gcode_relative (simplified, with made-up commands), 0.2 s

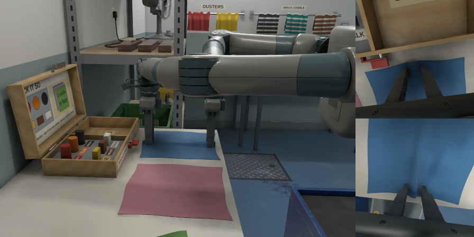R 482 -71 14, 0 0 -100, 10 -100 0, 32. L 700 -52 14, 0 0 -100, 10 -100 0, 33. Base. Camera 444 941 426, 15 -94 -31, -99 -16 1

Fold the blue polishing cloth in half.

T1 G91 G1 X0.2 Y0.5 Z0.5 A0.0 B0.0 C0.0 S32.3
T2 G91 G1 X0.0 Y0.0 Z0.0 A0.0 B0.0 C0.0 S32.6
